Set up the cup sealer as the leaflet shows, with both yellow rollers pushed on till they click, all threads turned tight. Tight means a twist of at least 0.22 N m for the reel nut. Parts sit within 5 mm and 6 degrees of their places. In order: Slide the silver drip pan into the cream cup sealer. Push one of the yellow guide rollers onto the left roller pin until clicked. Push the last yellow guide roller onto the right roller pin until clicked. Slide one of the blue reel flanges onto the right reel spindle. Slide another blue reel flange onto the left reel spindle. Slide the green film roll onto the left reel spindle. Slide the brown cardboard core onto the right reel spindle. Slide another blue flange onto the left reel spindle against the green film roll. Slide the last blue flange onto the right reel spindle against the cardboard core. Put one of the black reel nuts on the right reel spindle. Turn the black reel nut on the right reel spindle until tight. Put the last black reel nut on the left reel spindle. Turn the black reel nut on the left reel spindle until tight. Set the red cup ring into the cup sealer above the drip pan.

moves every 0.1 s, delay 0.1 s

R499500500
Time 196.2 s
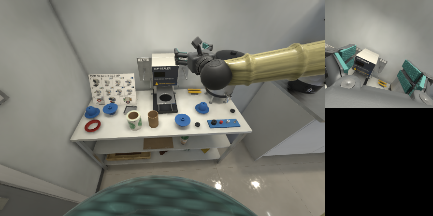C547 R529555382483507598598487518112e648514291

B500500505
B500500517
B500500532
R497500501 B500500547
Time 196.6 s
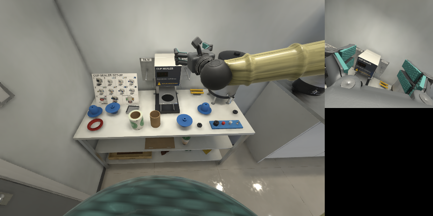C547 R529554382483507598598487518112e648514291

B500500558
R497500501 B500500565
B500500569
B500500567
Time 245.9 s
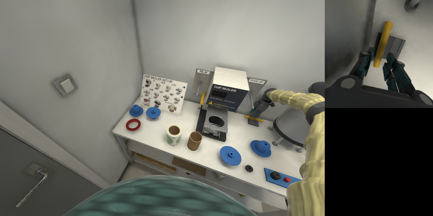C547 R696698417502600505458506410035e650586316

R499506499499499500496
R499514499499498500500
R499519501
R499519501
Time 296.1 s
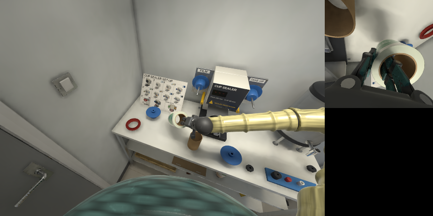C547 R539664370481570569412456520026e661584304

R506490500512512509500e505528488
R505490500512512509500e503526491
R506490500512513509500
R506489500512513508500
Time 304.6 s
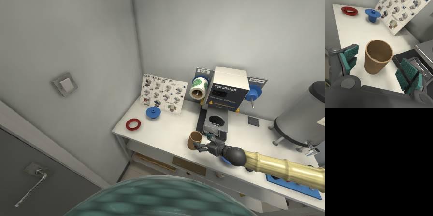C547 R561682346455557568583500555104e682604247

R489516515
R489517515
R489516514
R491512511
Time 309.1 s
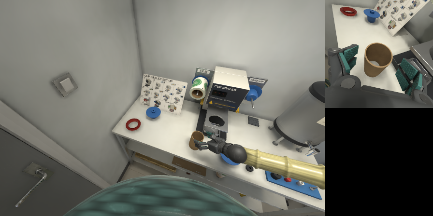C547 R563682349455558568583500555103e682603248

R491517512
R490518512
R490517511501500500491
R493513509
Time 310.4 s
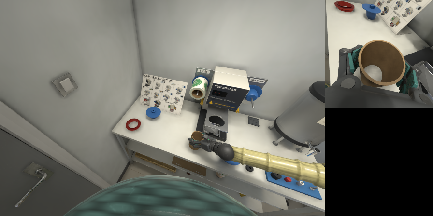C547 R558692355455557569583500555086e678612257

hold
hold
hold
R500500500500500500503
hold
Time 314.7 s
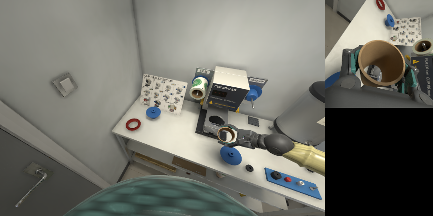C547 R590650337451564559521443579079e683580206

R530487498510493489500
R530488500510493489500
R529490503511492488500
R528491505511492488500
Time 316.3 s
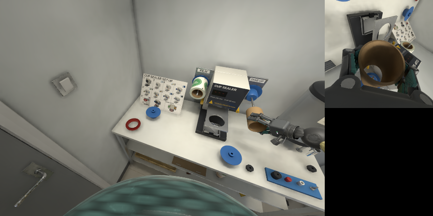C547 R631641353461554575442422525079e681581196

R501499503
R500499501501500499500
hold
hold
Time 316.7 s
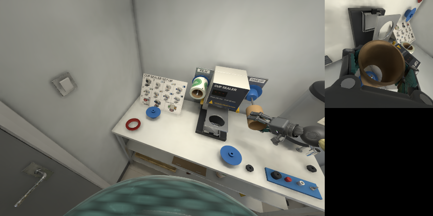C547 R632641354461553575440424523079e682581197

R499499500
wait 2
R502499507
R505499515
R508500523
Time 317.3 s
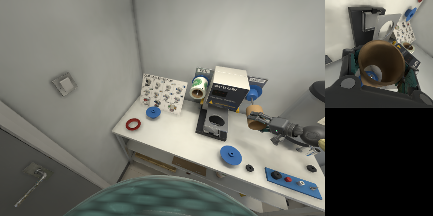C547 R633641356461553575440424523079e682581200

R511501527
R511500529
R510499529
R510499528
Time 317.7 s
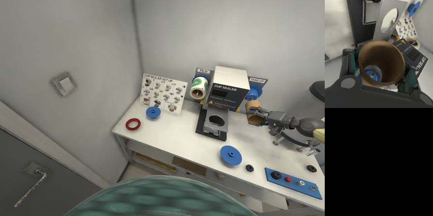C547 R637641368461553575440423522079e684582212

R510499527
R508499524
R506499518
R503499509
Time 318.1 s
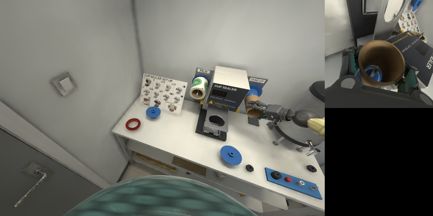C547 R641641379461553575440423523079e685582221

hold
hold
hold
hold
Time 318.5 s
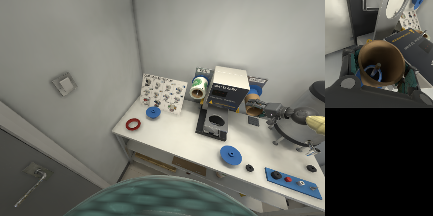C547 R642641381461553575440424523079e685582222

hold
R499500501
R500500503
R501500505
R501499506
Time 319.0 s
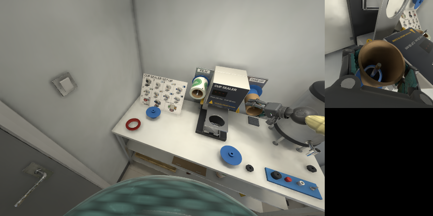C547 R643641382461553575440424523079e685582223

R501499505
R501499505
R501499505
R501499505
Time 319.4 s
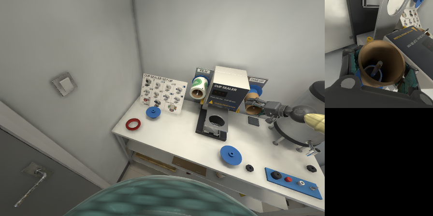C547 R643641385461553575440424523079e685582226

R501499505
R499499500
hold
hold
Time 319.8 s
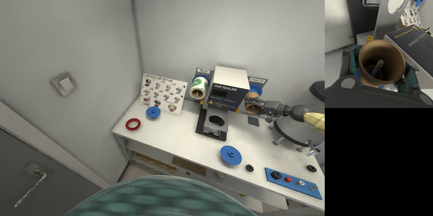C547 R643641385461553575440424523080e685582226

hold
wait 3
R500499501
R500499502
R500499502
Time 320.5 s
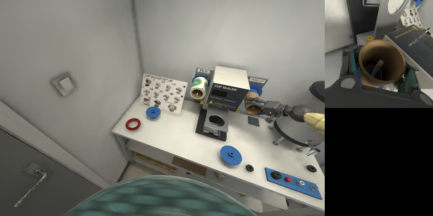C547 R644641385461553575440424523079e685582227

R500499502
R500499502
hold
hold
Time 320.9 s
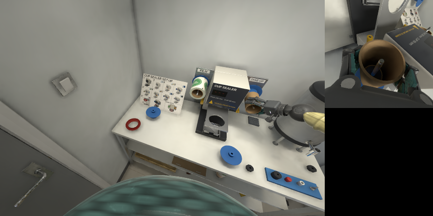C547 R644641386461553575440424523080e685582227

hold
R500499502
R500499503
R500499504
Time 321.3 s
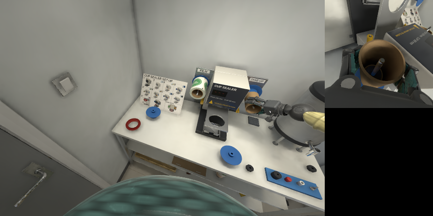C547 R644641387461553575440424523080e685582228

R501499505
R501499505
R500499504
hold
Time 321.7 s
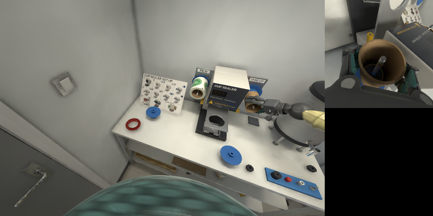C547 R645641389461553575440424523080e685582230

R499499501
hold
hold
hold
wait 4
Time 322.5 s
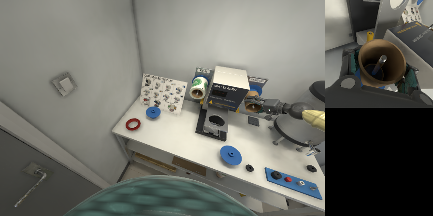C547 R645641389461553575440424523079e685582230

R500499505
R502499510
R502499512
R502499511
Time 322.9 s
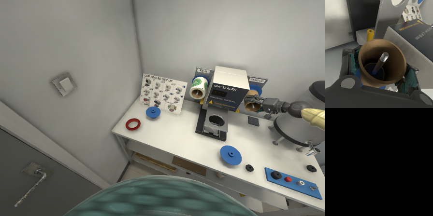C547 R646642393461553575440424523080e685581233

R503498510
R502498509
R500499506
R500499504
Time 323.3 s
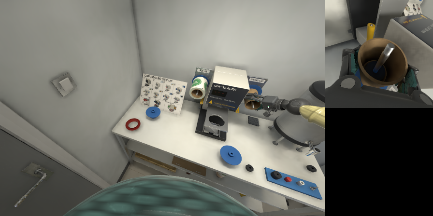C547 R647641396461553575440424523079e684581237

R499499502
hold
R498499500
hold
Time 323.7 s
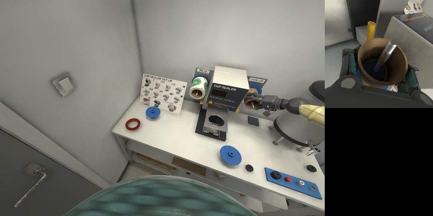C547 R647641397461553575440424523079e683581238

R498499500500500500514
hold
R498499499
R498499499
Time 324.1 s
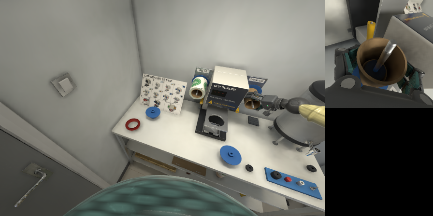C547 R646641397461553575440423523093e683581238

hold
hold
hold
hold
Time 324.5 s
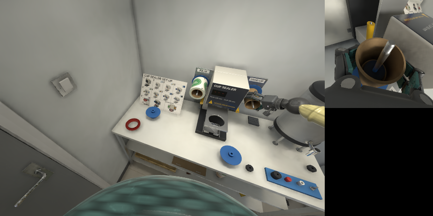C547 R647641397461553575440423523093e684581237

hold
hold
hold
R501501499
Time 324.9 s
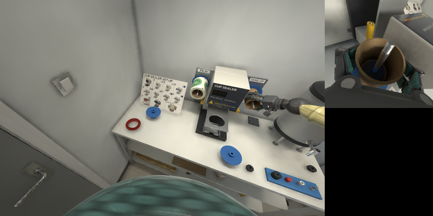C547 R648641397461553575440423523093e685581237

R501500499
hold
hold
hold
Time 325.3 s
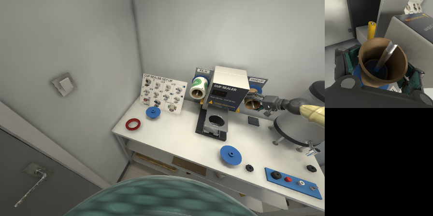C547 R648641397461553575440423523093e684581237

R501494493
R506489486
R510484478
R509483472
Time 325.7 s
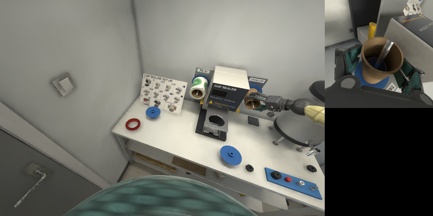C547 R651637391461553575440423523093e685581230

R499486464497502505500
R485490459495505510500
R469495461493507513500
R456499469491507515500
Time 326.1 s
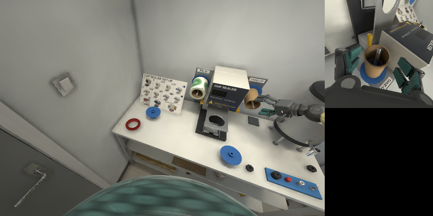C547 R645633374460553575452418532093e684582214

R446502483490505514500
R441505494489503513500
R439507504489503513500
R440508509489502512462
